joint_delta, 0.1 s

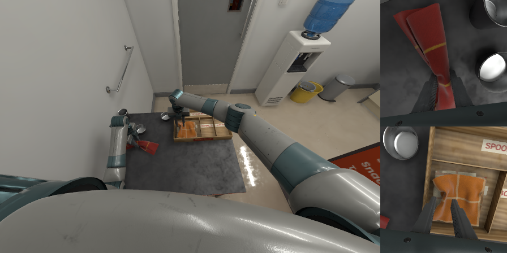R joints 61 -8 -88 55 63 -79 55, 603 137 882, 0 0 -100, 18 -98 0, 33. L joints 4 14 14 99 13 -105 81, 456 420 814, 0 -1 -100, 100 3 0, 29. Torso joints 914. Base. Head 7 57. Camera 125 11 1625, 53 6 -84, 12 -99 0

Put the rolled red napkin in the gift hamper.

L499500501500501501500497 B500500500
